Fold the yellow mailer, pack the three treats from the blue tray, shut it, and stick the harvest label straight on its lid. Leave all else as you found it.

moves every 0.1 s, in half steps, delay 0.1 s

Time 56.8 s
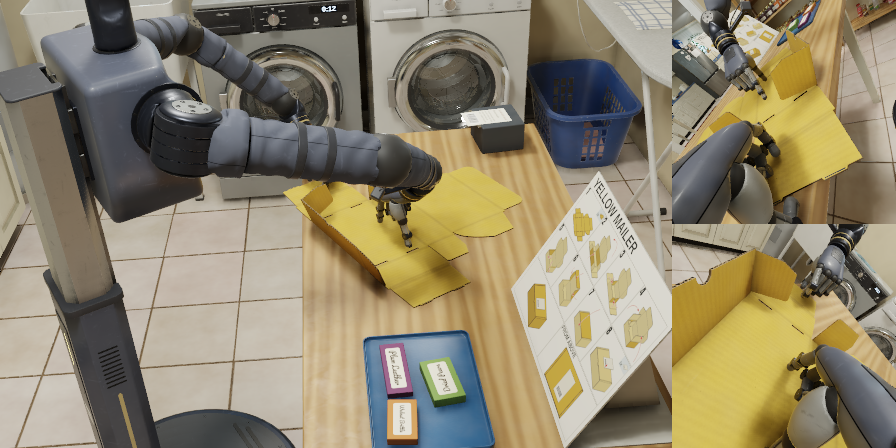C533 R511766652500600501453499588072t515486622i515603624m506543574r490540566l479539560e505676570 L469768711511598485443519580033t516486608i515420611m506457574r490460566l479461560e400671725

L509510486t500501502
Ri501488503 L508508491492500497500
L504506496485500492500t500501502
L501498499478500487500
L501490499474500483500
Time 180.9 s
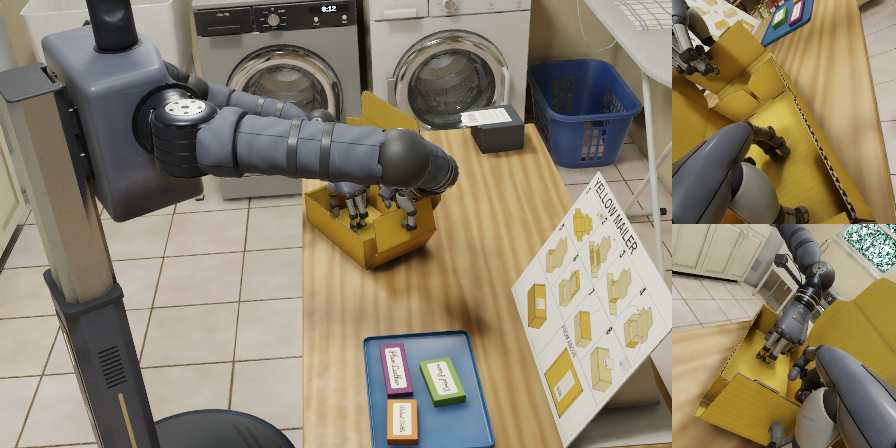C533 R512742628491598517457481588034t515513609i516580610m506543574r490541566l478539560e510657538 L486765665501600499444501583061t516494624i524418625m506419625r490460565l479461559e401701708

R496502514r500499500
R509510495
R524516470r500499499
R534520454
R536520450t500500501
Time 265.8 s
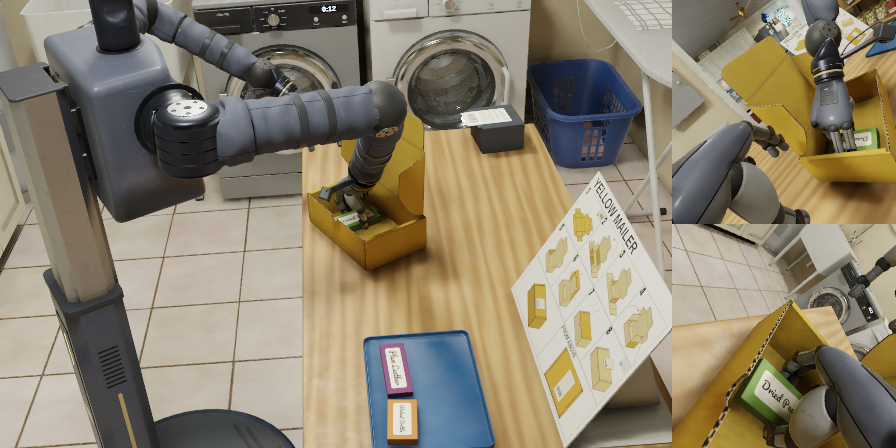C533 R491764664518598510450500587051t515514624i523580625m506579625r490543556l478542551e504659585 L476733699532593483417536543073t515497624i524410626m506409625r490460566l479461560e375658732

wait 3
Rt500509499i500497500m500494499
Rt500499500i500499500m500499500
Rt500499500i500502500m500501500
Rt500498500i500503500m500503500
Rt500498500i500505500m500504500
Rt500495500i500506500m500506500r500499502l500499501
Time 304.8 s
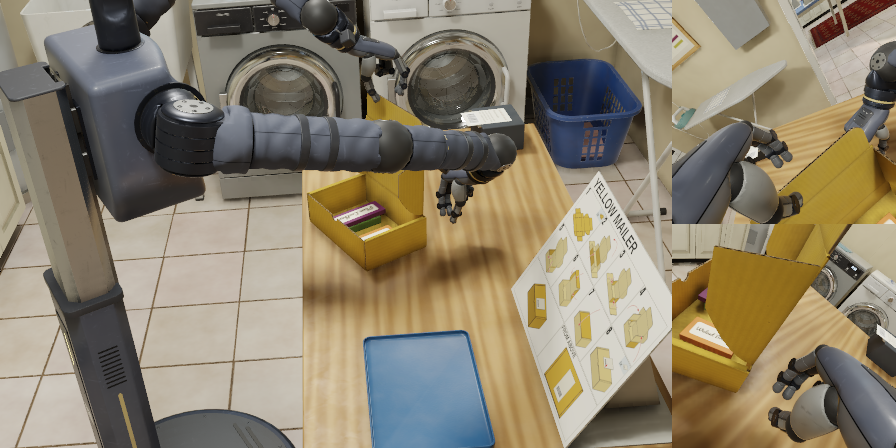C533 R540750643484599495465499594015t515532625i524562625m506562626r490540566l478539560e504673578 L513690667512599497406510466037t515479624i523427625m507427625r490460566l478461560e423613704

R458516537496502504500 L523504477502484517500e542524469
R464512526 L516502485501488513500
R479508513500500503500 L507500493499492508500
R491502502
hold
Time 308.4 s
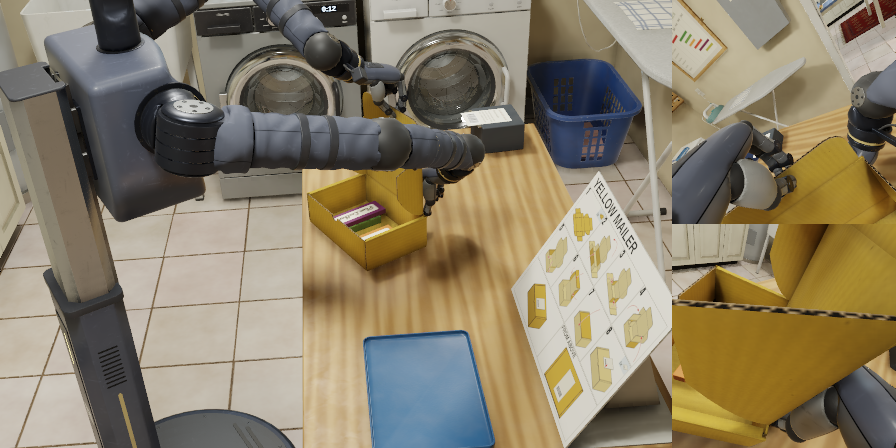C533 R527755650481598492467501594015t515532625i524562625m506562626r490540566l478539560e505672577 L515698660521597510413523457000t516459624i524447626m506447625r490460563l479461557e433624700

L475510487518500466500t504468482r500500497l500500498e512550508
L478514487518500466500r500500497l500500498e514566509
L478516487516500464500e514578507
L478520487516500464500e514586501
L479524489518500466500t504469483i496521490r499499498l500499499e511594498
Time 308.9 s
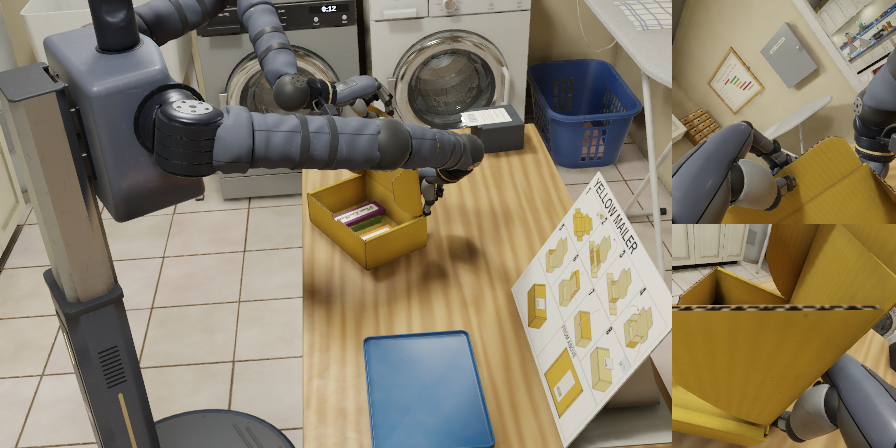C533 R526754650481598492467501594015t515532625i524562625m506562626r490540566l478539560e505672577 L509699656551583525426556463000t515458623i522446626m507447625r491460558l479460553e436638702

L481526490519498467500e507596493
L484530490518498468500e506588489
L486534491516500473500t503470484m497519489r500498499l500499499e504576486
L488538492510500484500e499562490
L489540494504500496500e495550494
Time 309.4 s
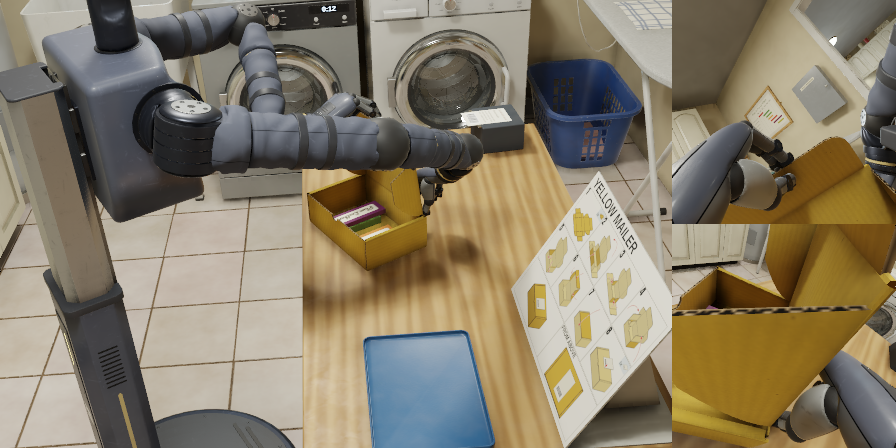C533 R526754650481598493467501594015t515532625i524562625m506562626r490540566l478539560e505672577 L503701653574556536450583474000t516457623i526446626m507446625r490458556l478459551e438659700

L492544494e490548498
L495546497e486550502
L496544498e483552502
L497542500t504467482m498517490r500499499e480550502
L500538500t504465481i494518491e482544500
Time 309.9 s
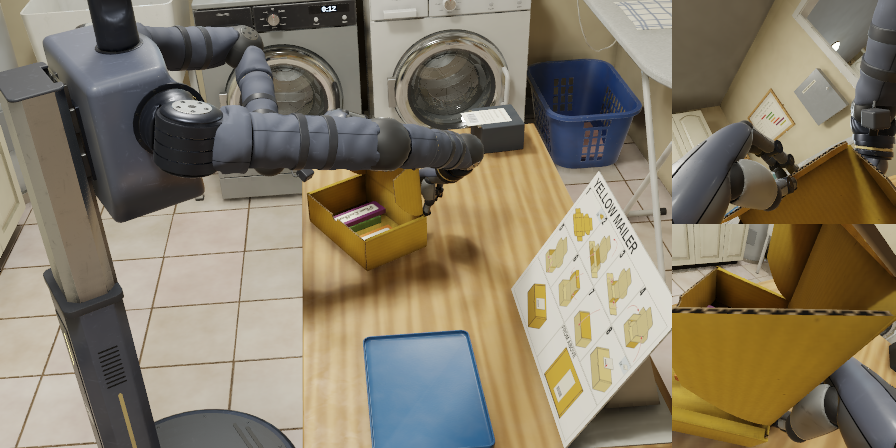C533 R526754650481598493467501594015t515532625i524562625m506562626r490540566l478539560e505672577 L500709651575554537452584474000t515461624i525448625m507447625r490458556l478459551e435672700

L501538501e484534500
L504534504
hold
hold
hold
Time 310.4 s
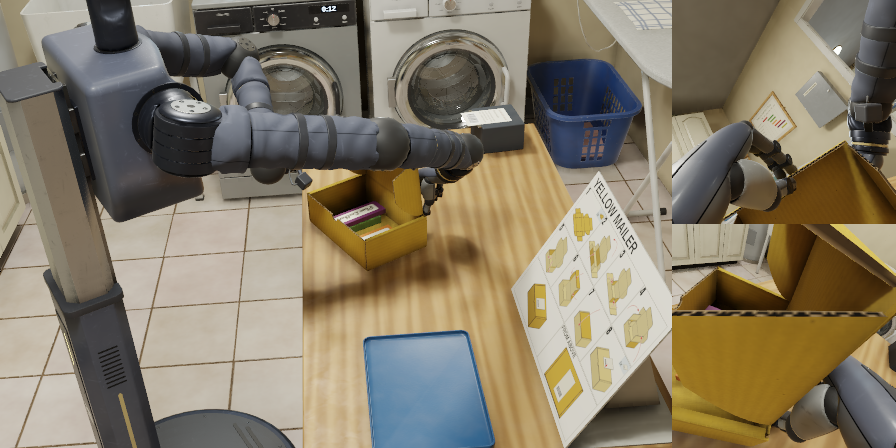C533 R526754650481598493467501594015t515532625i524562625m506562626r490540566l478539560e505672577 L500711651577552537454585476000t514461624i523447626m505445624r490457556l478459551e433678700

hold
hold
R505504503
R507506505
hold
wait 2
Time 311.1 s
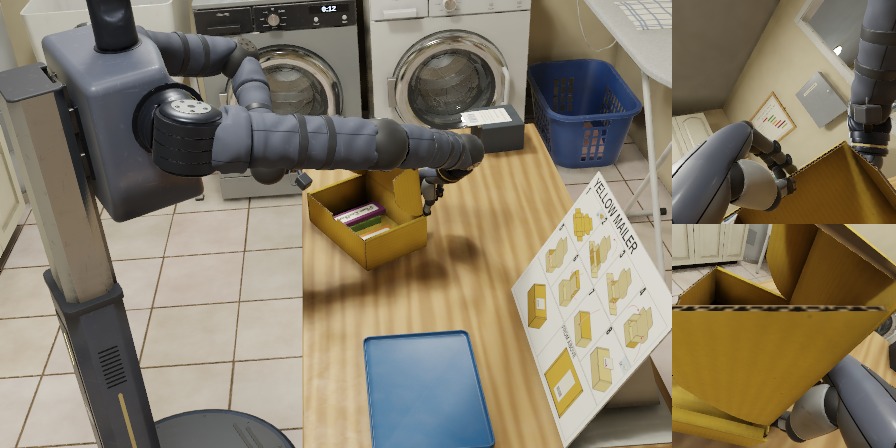C533 R526754650481598493467501594015t515532625i524562625m506562626r490540566l478539560e504672578 L500711651577552537454585476000t514461624i523447626m505445624r490457556l478459551e433678700

L502530506498500513500t503477490i498512495m500512495
L500538506496500517500t500496499i500502499m500502499e483522507
L501542507491500524500t500501500i500499500m500499500e474530513
L504540507490500528500t500500499i499499500m499499500
L506534510487500530500t500499498i499499499m499500499
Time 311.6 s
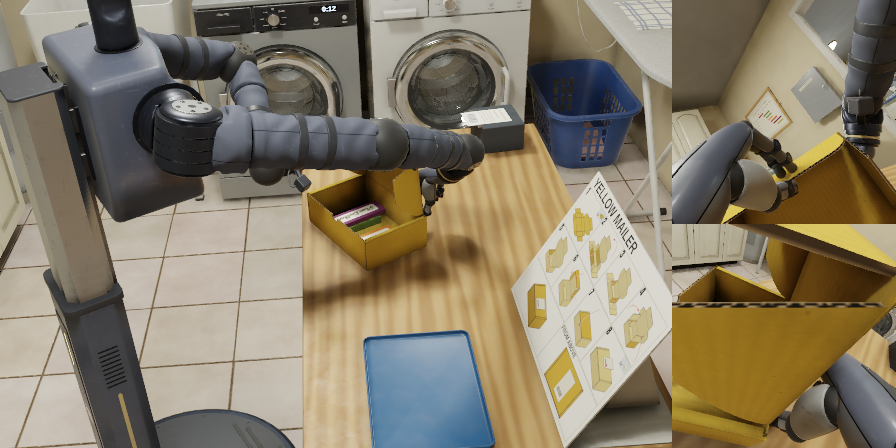C533 R527755650481598493467501594015t515532625i524562625m506562626r490540566l478539560e504672578 L499715651574557535449582474010t514466625i523443626m506440625r490457556l478459551e430682701

L509530510485500535500t500501499i500495499m499499499r500501501l500501501
R500500500 L509526510485498535500t500511499i500484499m500489499r500501502l501502503
L511524509485500532500t500520500i500479500m501477499r500502506l501502505
L512520508485500532500t501516500i500482499m501477499r500501504e498484513
L514514509485500532500i501488499m502483499r500503504
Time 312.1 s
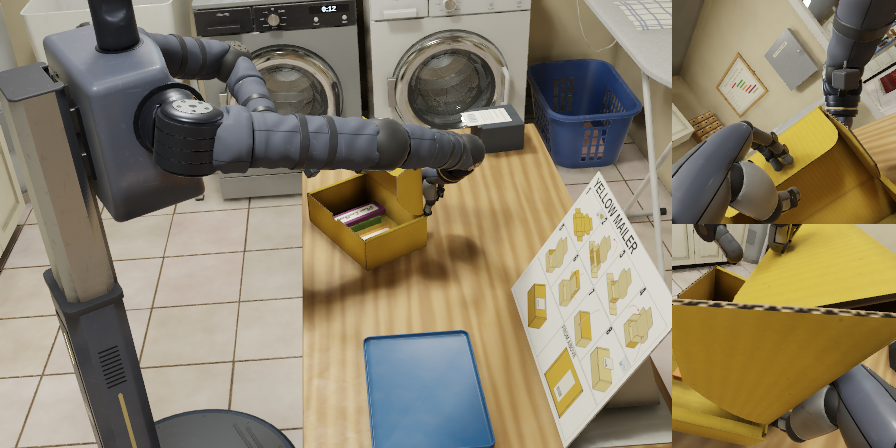C533 R527755650481598493467501594015t515532625i524562625m506562626r490540566l478539560e504672578 L500721652557577528431564466027t514473624i523432626m505431625r490458557l478460553e427681704

L512510508485500532500m501490499r500502503l500500502
L510504505485500529500m501495500r500501503
L490488495487500525500i500503500m501499501l500500502
L473472484489500523500i500505501m501501502r500500502l500500502e504476507
L471456483490502519500m500503502r500500502e507468507
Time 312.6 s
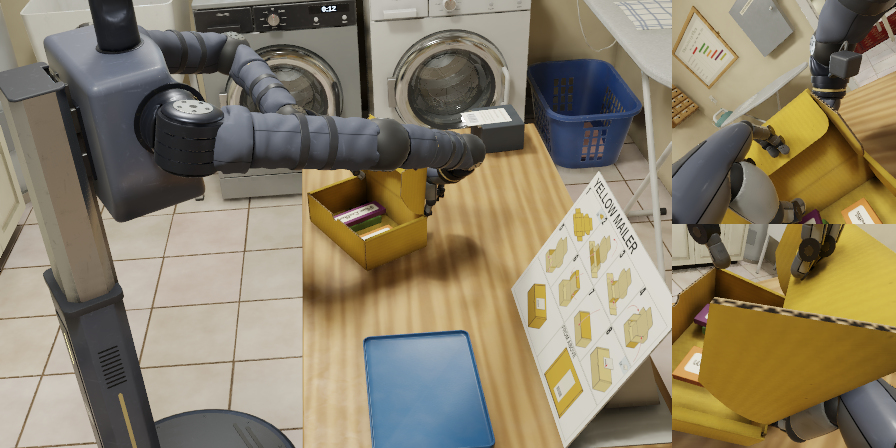C533 R527755650480598492467501594015t515532625i524562625m506562626r490540566l478539560e504672578 L501723652532594516416535458058t515486624i524416625m507411623r490461564l478461558e427677706

L482444489493502514500m500504502r500499501e507466507
L503438503496500511500i500501500m500504501r500499501e508464506
L526438517495500510500m500504501e507462505
L549446526495500507500m499504500e507462505
L563454532498500504500m499505500
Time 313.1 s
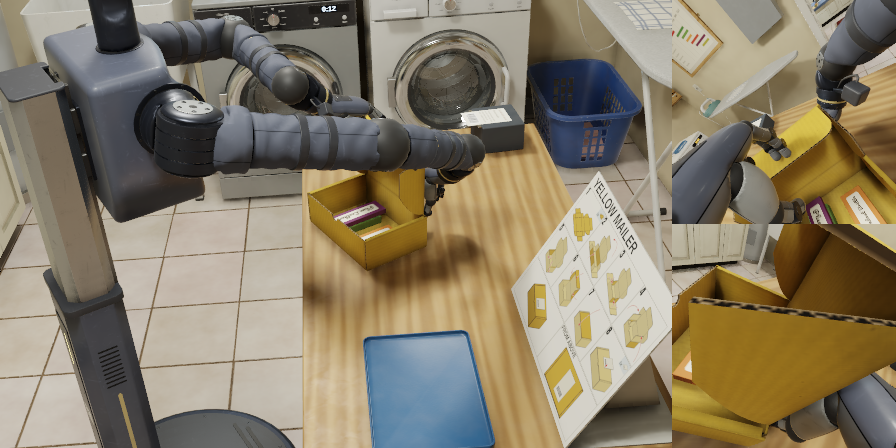C533 R527755650481598492467501594015t515532625i524562625m506562626r490540566l478539560e504672578 L499709651519598509412521457053t515486624i524421626m507416626r490460566l478461559e429668708

L570458534498500504500
L566464532497500505500
L541498520497500508500
L514536507494500511500
L500556500492500515500
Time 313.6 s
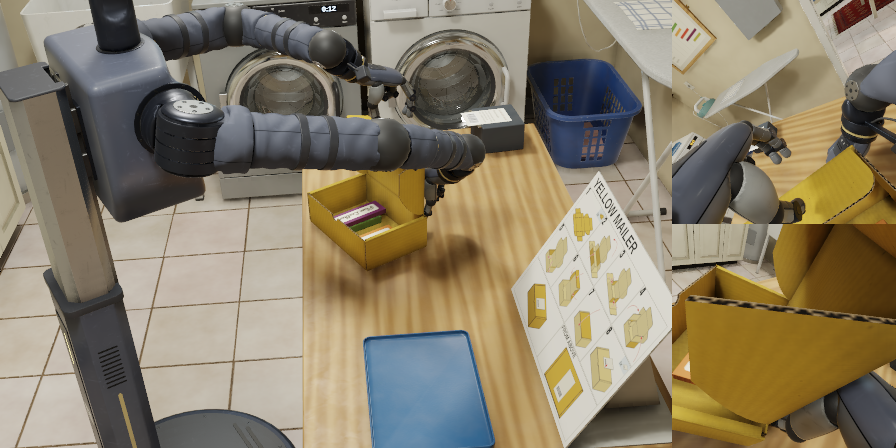C533 R527755650481598492467501594015t515532625i524562625m506562626r490540566l478539560e504672578 L514700659513599507411514457050t515486624i524421626m506421626r490460566l478461559e432662706

L496554498492500515500e502518493
L481542490493500514500e499512499
L467532481497500508500e494514502
L462530478498500504500e491516505
L462532481
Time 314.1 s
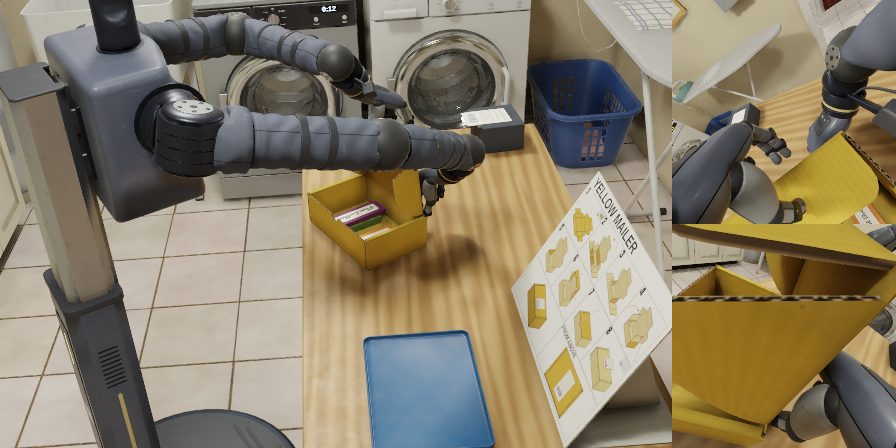C533 R527755650481598492467501594015t515532625i524562625m506562626r490540566l478539560e504672578 L510713657500600500410500456050t515486624i524421626m506421626r490460566l478461559e432666705

L462534481502500496500
L463536479503500492500
L462538481508500485500
L462538481510500481500
L474526486507500486500i500501500
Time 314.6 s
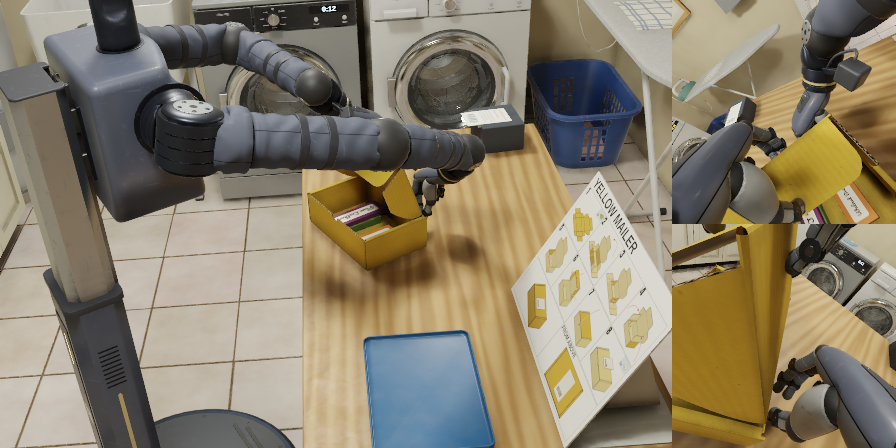C533 R527755650481598492467501594015t515532625i524562625m506562626r490540566l478539560e504672578 L501721651506600503410507456050t515486624i524420626m506421626r490460566l478461559e429673706

Lt499499501
Li500502500
Lm500501499
hold
Lt499498499
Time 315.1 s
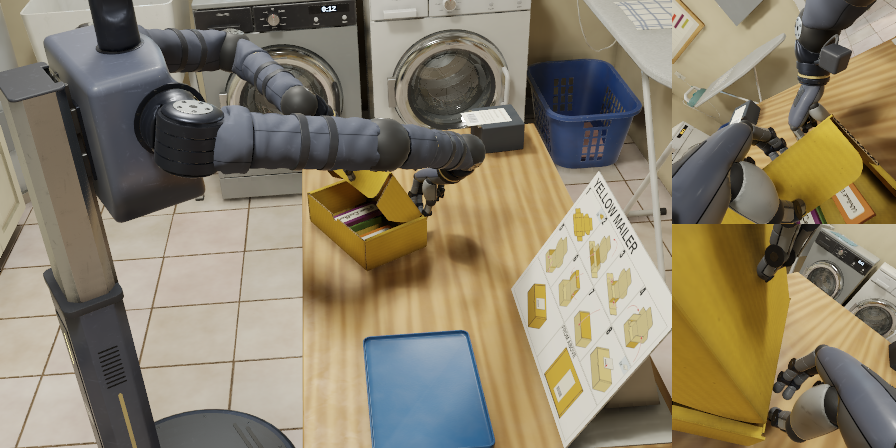C533 R527755650481598493467501594015t515532625i524562625m506562626r490540566l478539560e504672578 L498724650512599506411514456051t515486625i524420626m506421626r490460566l478461559e428676706

L497510497500498500500t499508499i500493500m500491500
L491528492498498504500t499518499i500483500m500481500
L485540489498498504500t499519499i499483499m500484500e499516493
L488544492500498500500t500515498i500492499m500493500
L493542495502500496500r499500502
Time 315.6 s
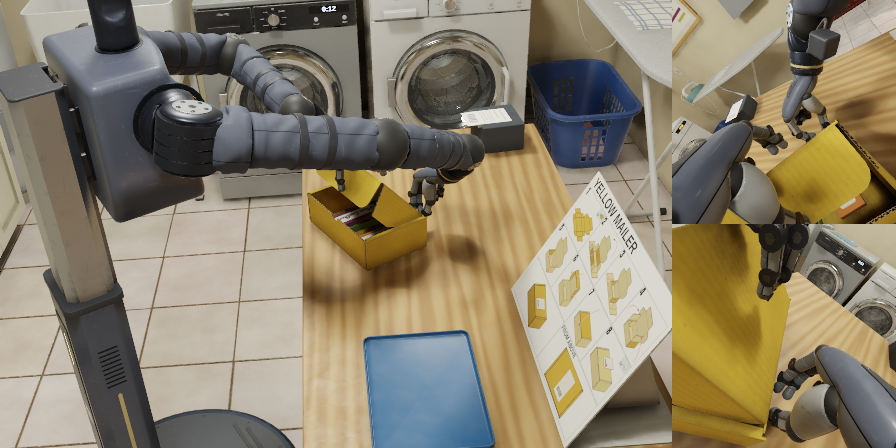C533 R527755650481598493467501594015t515532625i524562625m506562626r490540566l478539560e504672578 L495730648511599505411512455085t514504624i523404625m506404625r490460565l478461559e428678705

L496538498503500495500i500502500
L496532498503500495500t501499500m500501500
L499528499502500493500t501496501l501500501
L503526500t501495501
L504522502t501494501r500499501
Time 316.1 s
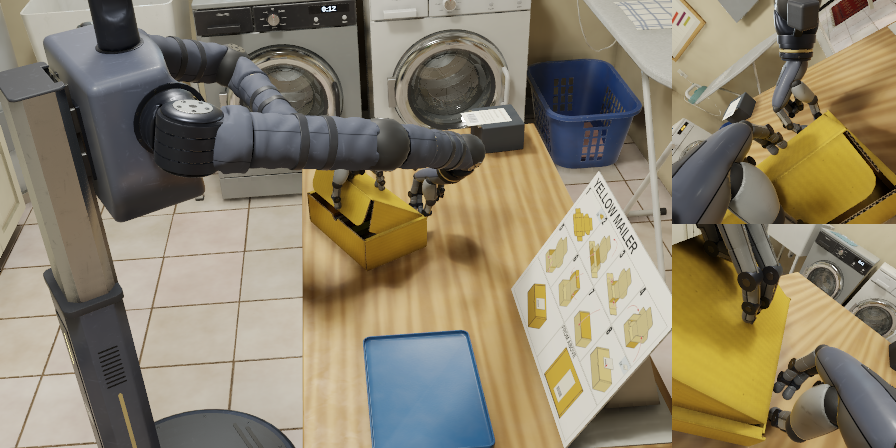C533 R527755650481598493467501594015t515532625i524562625m506562626r490540566l478539560e504672578 L494739647515599508412517455088t514508623i523405625m506405625r490460566l479461560e426683703

L504518502501500499500t501494501
L503516500502500496500t501494501
L499514499503500492500t501495501e500506497
L496514498505500490500t501495501r501500500e499508496
L495512497t501494501e497508497
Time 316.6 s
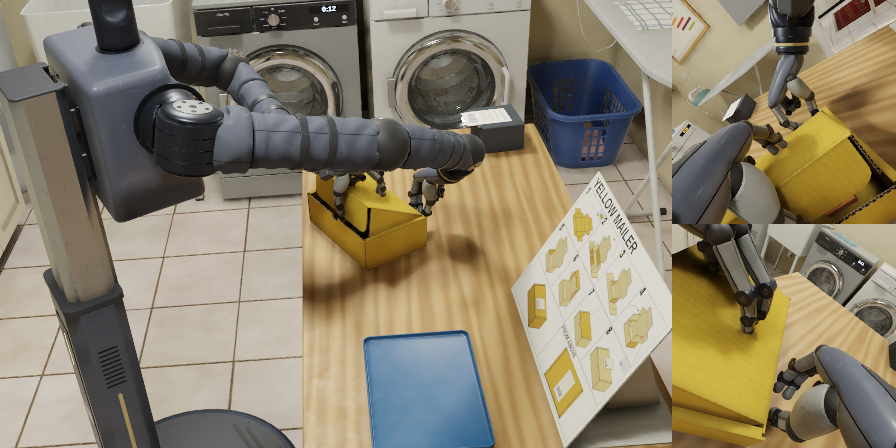C533 R527755650481598493467501594015t515532625i524562625m506562626r490540566l478539560e504672578 L494742647518598509413520456084t514504624i523405625m506405625r490459567l479461560e426686702

L494508500498502504500i500501501e497500503
L494506500493504514500e497492508
L496506501489506521500t501496501
L497508503487508525500t501496501m500503501
L497508503488510526500i501504501m500504501
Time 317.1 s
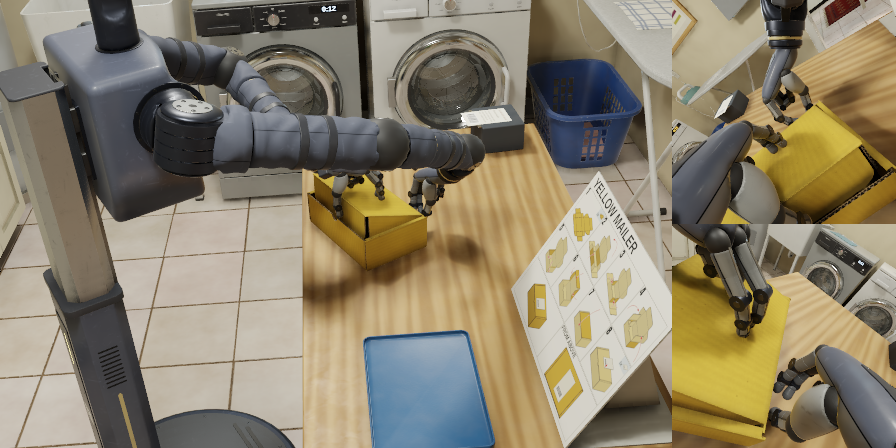C533 R527755650481598493467501594015t515532625i524562625m506562626r490540566l478539560e504672578 L493744647511599505410512458083t516501625i523403625m506403625r491459567l479461560e425685703

L498508504490508528500t500497501i500502501m500503501
L500508503490508528500t499492501i500504501m500505501r499500498l500500499
L501508504490508525500t499483501i499507501m500509501r499500497l500500497e507482505
L500510503490506519500t499472500i499512501m500514500
L500508503495504512500r500500497l501500497
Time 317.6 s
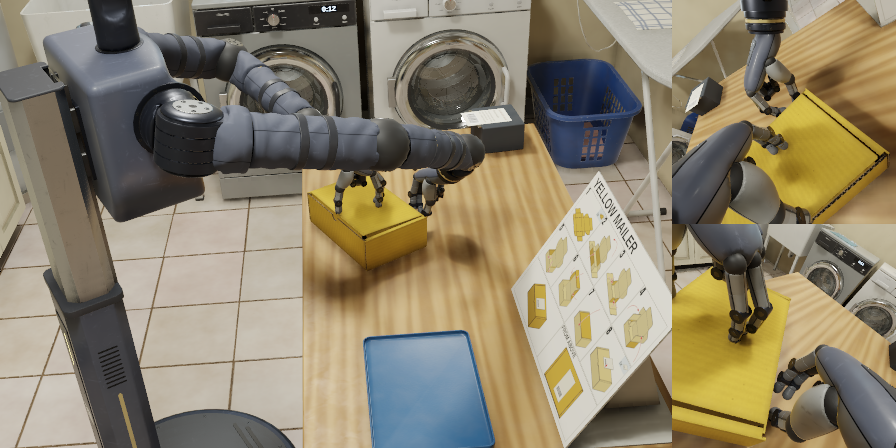C533 R527755650481598493467501594015t515532625i524562625m506562626r490540566l478539560e504672578 L492745648491600497407490465070t516492626i523408626m506407625r490459565l479461558e426681705

L497508500t499514499i501497499m501496500r500500502l500500502
Li501493498r500500502l500500502
L496506498i501491498
L500506500m500496500r500500501l500500501
Li500498500
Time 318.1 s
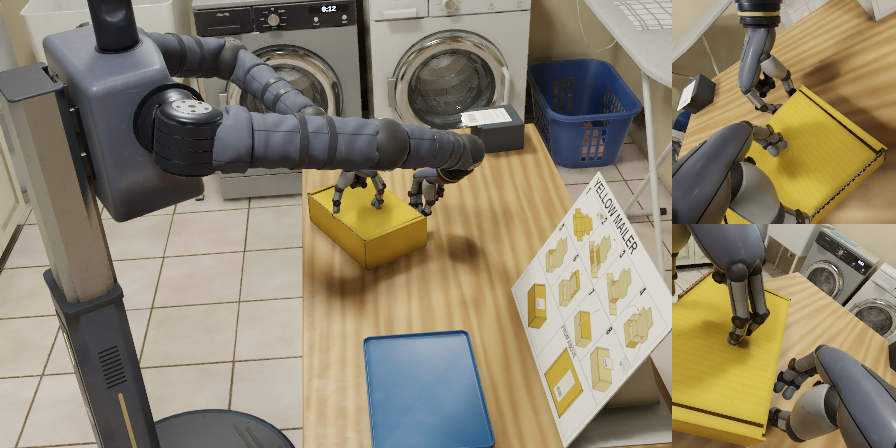C533 R527755650481598493467501594015t515532625i524562625m506562626r490540566l478539560e504672578 L492745647488599496407487466079t515500625i524404625m506408625r490460565l479461559e426680705

Lm500495501
R506496500t500493500i500507500m500507500 L500496500t500508499i500492500m500486500
R517488501 L500478500t500511498i500488498m500479499
R527480497504502499500t500495500 L500464500500506500500i500492499m500480499
R530474489506508495500 L493462498500514497500m500495500
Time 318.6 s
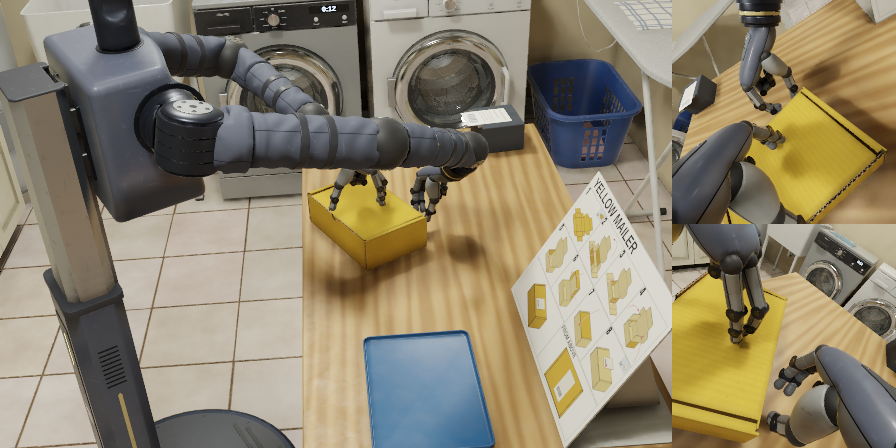C533 R528754650481598493467501594025t515527625i524567625m506567626r490540566l478539560e504672578 L492743647487599496407487466096t515507624i524396625m506395625r490460566l478461560e426680706

R531472481509514492500 L486470493500524494500i500501501m500504501
R531472475512518489500 L481478490501530492500
R530474471515522490500 L479486492499532490500m500504500e479484524
R532472469516524488500 L482488492499534490500
R530474471513522488500 L483488493501532492500
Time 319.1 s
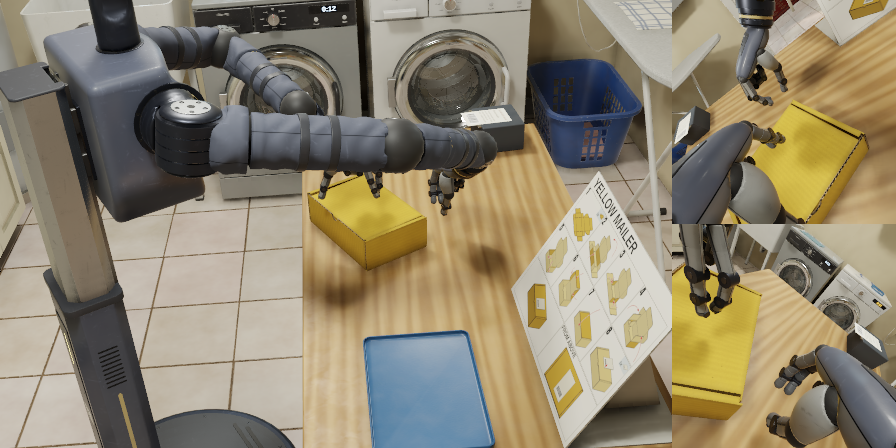C533 R538746645489599506482492598029t515525625i524569625m506569626r490540566l478539560e509666564 L488736646494600498401494491096t515512623i524396625m506393625r490460566l478461560e422675711

R526476475512520489500 L485490495502528493500
R520482480512516492500 L486492496500522494500
R517486483509512495500 L489494496500518494500
R512490489504508496500 L493496498499512496500
hold
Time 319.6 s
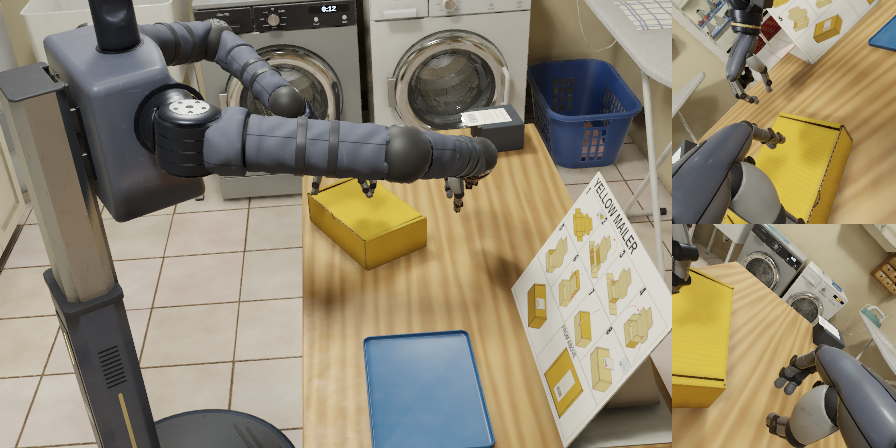C533 R545740639499599517496483599029t515525625i524569625m506569626r490540566l478539560e511662549 L485734645500600500401500513096t515512623i524396625m506394625r490460566l478461560e418673716

hold
hold
hold
R499500499
R497500497
R497498497
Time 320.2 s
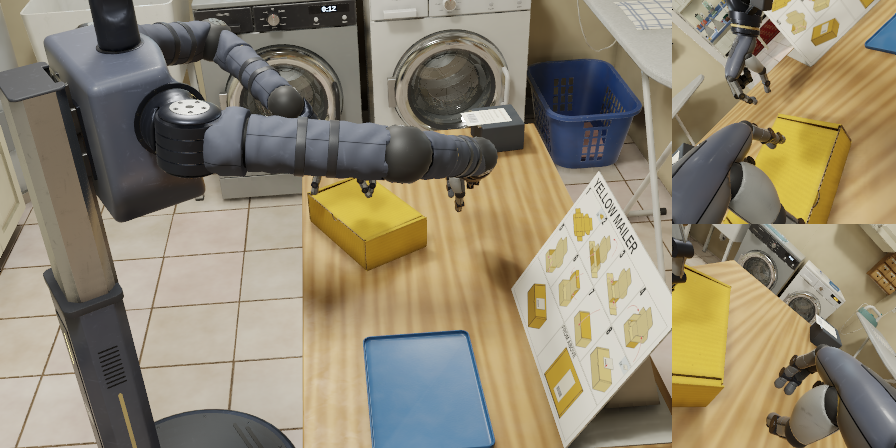C533 R545740639499599517497483598029t515525625i524569625m506569626r490540566l478539560e511661548 L485734645500600499401500514096t515512623i524396625m506394625r490460566l478461560e417673716

hold
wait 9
L500498500
R500492500e500492500 L500490500e504488499
R500476500e500476500 L500476500e503472500
R500460500e500462500 L500462500e501462499
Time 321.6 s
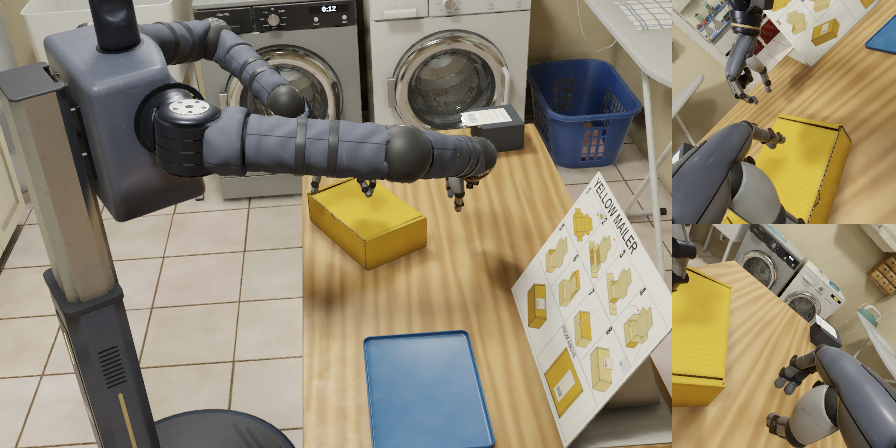C533 R545739639499599517497483599029t515525625i524569625m506569626r490540566l478539560e511660548 L485733645500600499401500514096t515512623i524396625m506394625r490460566l478461560e417672716

R497456500e499456499 L499456499e501458499
R497460500e500460500 L499460499e501460499
R500472500e499470501 L500472500e500470497
hold
hold
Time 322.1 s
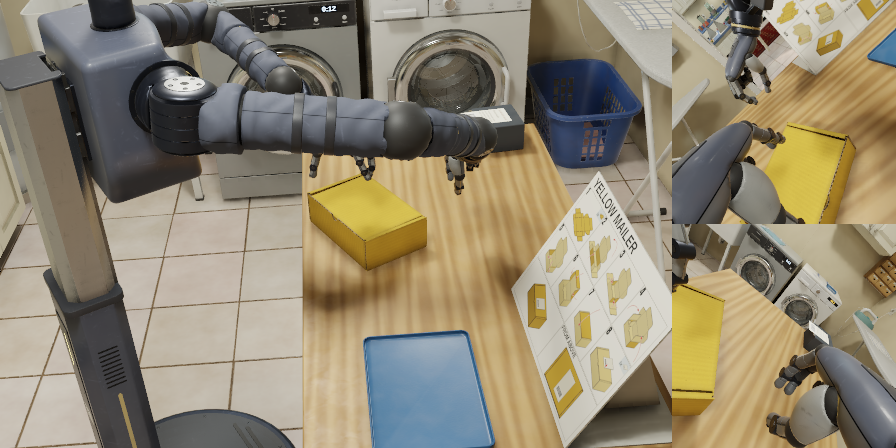C533 R544729639499599517497483598029t515525625i524569625m506569626r490540566l478539560e511650548 L485723644500600500401500514096t515512623i524396625m506394625r490460566l478461560e417661716

hold
hold
hold
hold
B504500506
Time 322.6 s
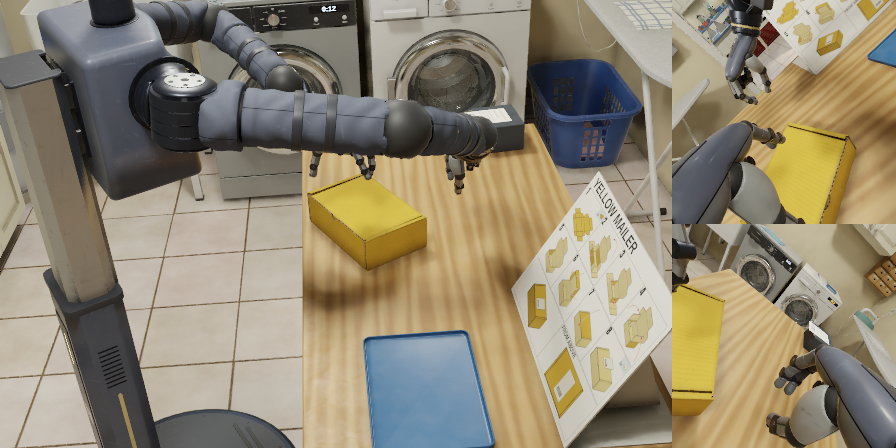C533 R544729639499599517497483599029t515525625i524569625m506569626r490540566l478539560e511650548 L485723644500600499401500514096t515512623i524396625m506394625r490460566l478461560e417661716

B512500518
R501502504 B521501533
L504502507 B529501547
R502504511 L502504509 B537502558
L500502506 B543503566
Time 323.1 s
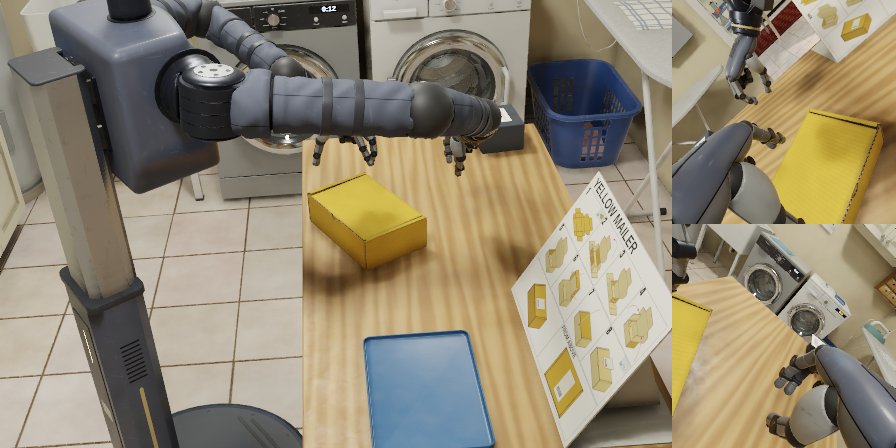C533 R547729662498598517486483598029t515525625i524569625m506569626r490540566l478539560e521650564 L487722660500600500400500503096t515512623i524396625m506394625r490460566l478461560e413661723

B546503571
B547503571
B546503570
B543503566
B538502557
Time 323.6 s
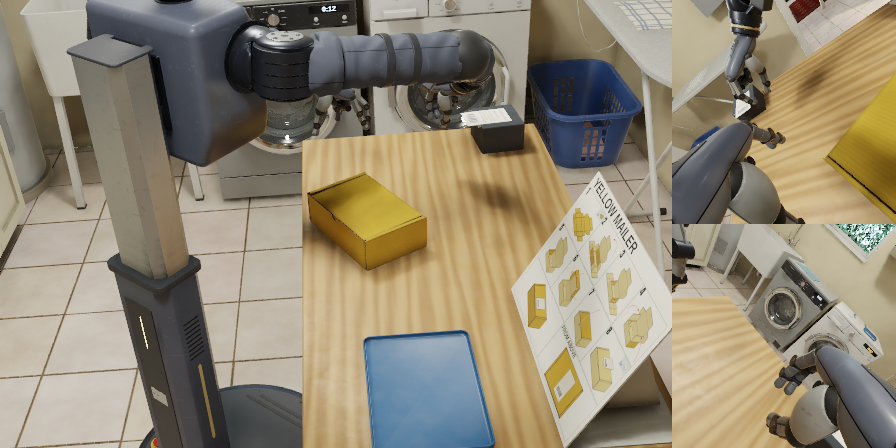C533 R543729718493599515461483590029t515525625i524569625m506569626r490540566l478539560e543650615 L485723700500600499403500477096t515512623i524396625m506394625r490460566l478461560e397661740

B531502546
B522501534
R499496493 B513501520
R501496492
R502496490 L502496493
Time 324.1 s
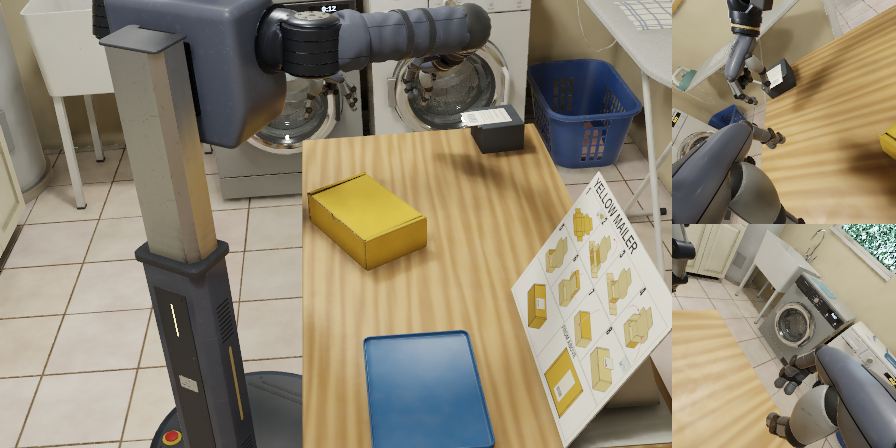C533 R535730745491599514449483584029t515525625i524569625m506569626r490540566l478539560e550650648 L480723720500600499407500464096t515512623i524396625m506394625r490460566l478461560e386661749

hold
hold
hold
hold
hold
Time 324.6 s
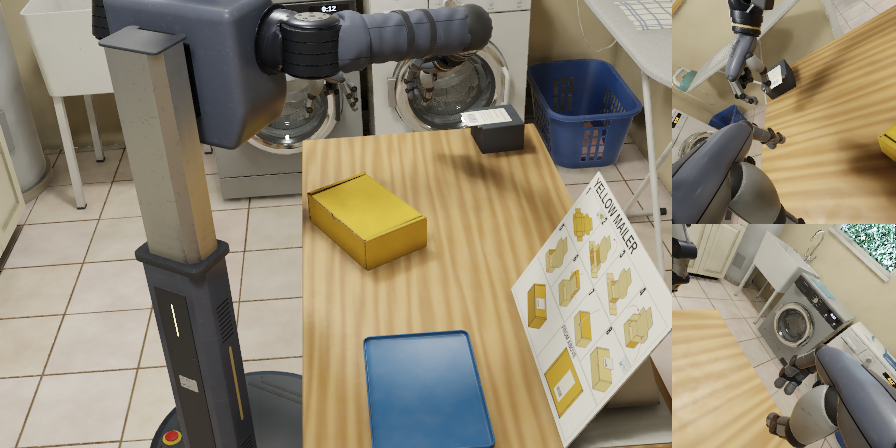C533 R535729744491599514449483584029t515525625i524569625m506569626r490540566l478539560e550650648 L480723719500600500407500464096t515512623i524396625m506394625r490460566l478461560e386661749

hold
hold
hold
R500498500501500501500
R499496499504500504500e503500495
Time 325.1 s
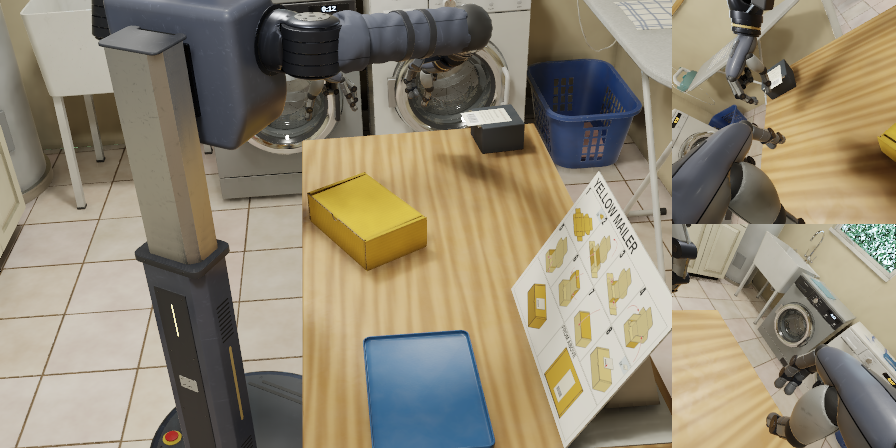C533 R535729744491599515449483584029t515525625i524569625m506569626r490540566l478539560e550650648 L480722719500600500407500464096t515512623i524396625m506394625r490460566l478461560e386661749

R497494497505500506500e503496495
R496490496507500507500e505498493
R496488496508500509500e505498490
R497488497511500509500e505496488
R501486499512502511500e506502489
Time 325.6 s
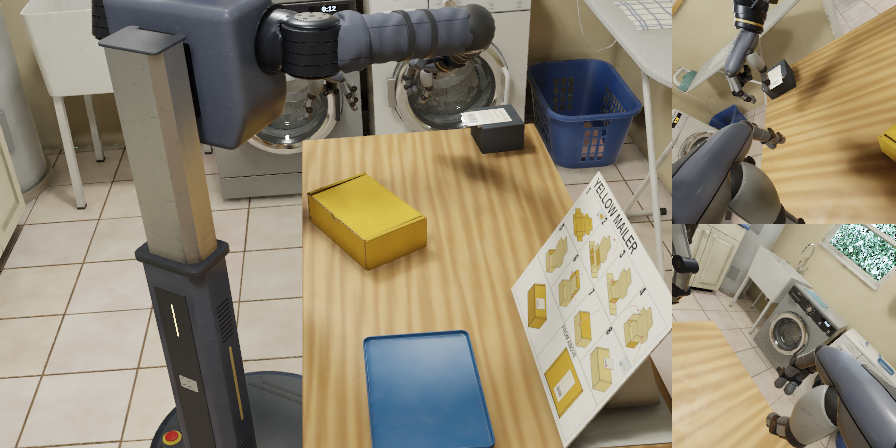C533 R534727743484597521450474583029t515525625i524569625m506569626r490540566l478539560e551650646 L480722719500600500407500464096t515512623i524396625m506394625r490460566l478461560e386661749

R504484499513504512500e507500486
R507482499515504511500e507500483
R510480499518506511500e507498481
R514478498518510511500e508496482
R521478500518514511500e508498482
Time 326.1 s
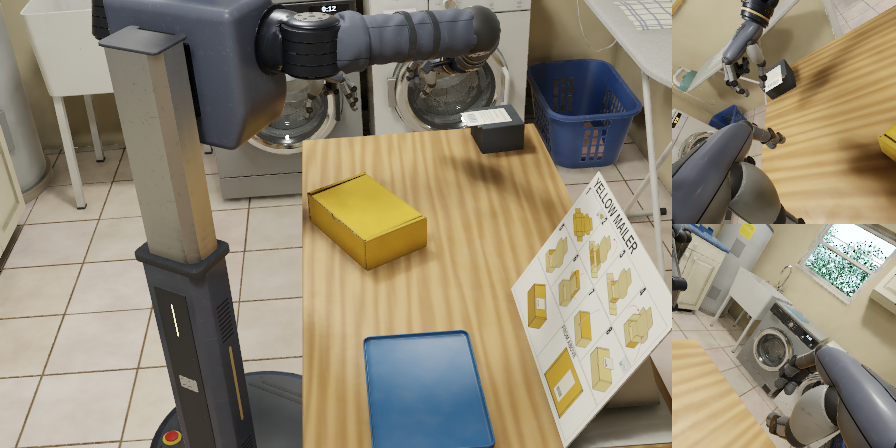C533 R535722744476591535458458580029t515525625i524569625m506569626r490540566l478539560e553649642 L480722719500600500407500464096t515512623i524396625m506394625r490460566l478461560e386661749

R527480500518516508500e508500479
R533480501517518507500e507496478
R540480497518520505500e507494478
R544484496517522504500e507498478
R550488493514524504500e507500478
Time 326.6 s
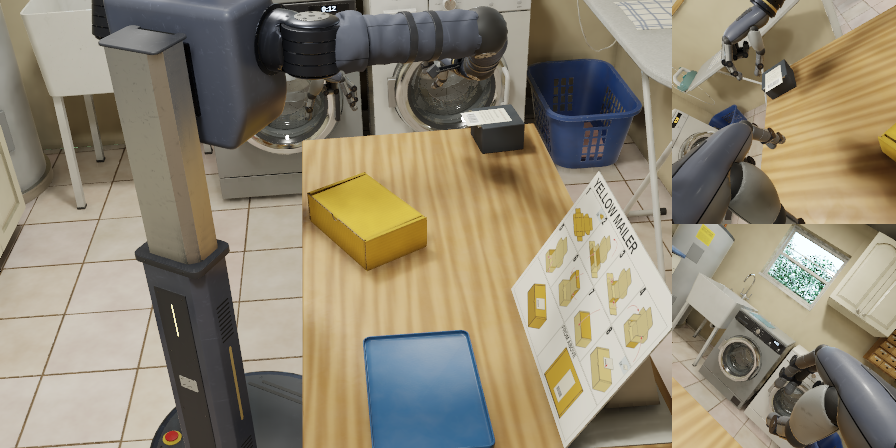C533 R545716744478582553474442578029t515525625i524569625m506569626r490540566l478539560e555648636 L480722719500600500407500464096t515512623i524396625m506394625r490460566l478461560e386661749

R552490492511526501500e507498481
R555494489508528501500e506496479
R555500484506528500500e506500479
R555504481504526499500e504498478
R554506479503526497500e504498480
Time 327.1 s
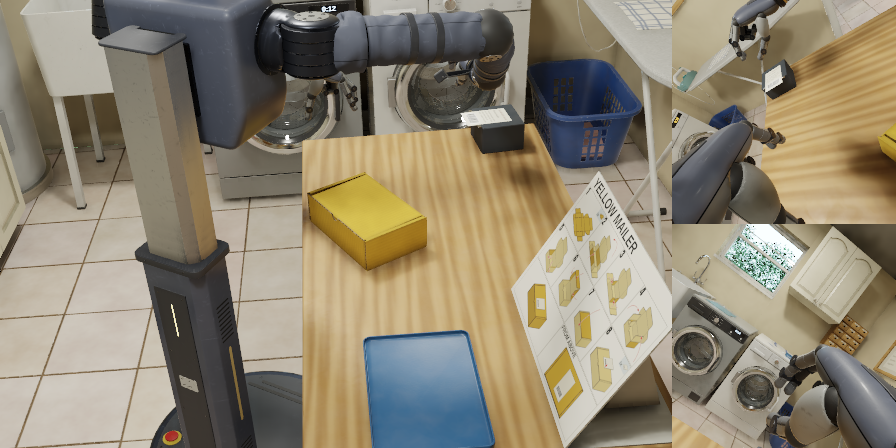C533 R560714741492577564494436576029t515525625i524569625m506569626r490540566l478539560e557647630 L480722719500600500407500464096t515512623i524396625m506394625r490460566l478461560e386661749

R550506478500524497500e504496480
R545510476499522499500e504498483
R541510477499520499500e502498485
R537510478496520498500e502498485
R531510481496516498500e502498490
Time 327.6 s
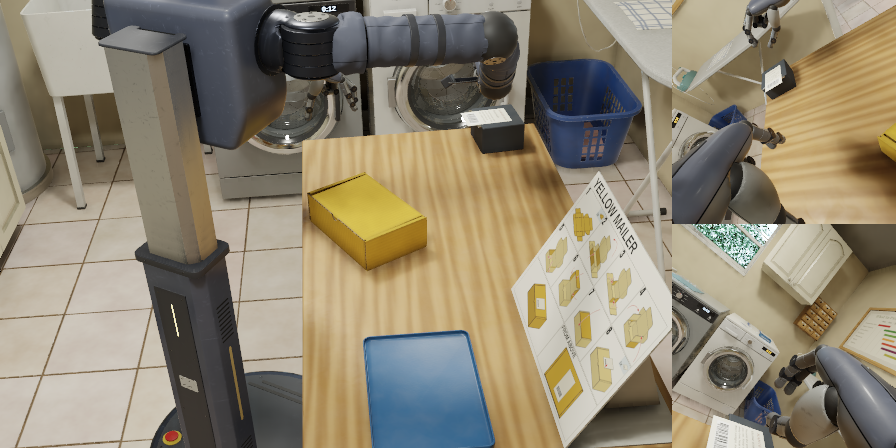C533 R573717735506577564509436576029t515525625i524569625m506569626r490540566l478539560e558647626 L480722719500600500407500464096t515512623i524396625m506394625r490460566l478461560e386661749

R525510483497512500500e501496492
R519506486497510500500
R513506488497508500500
R507504493
hold
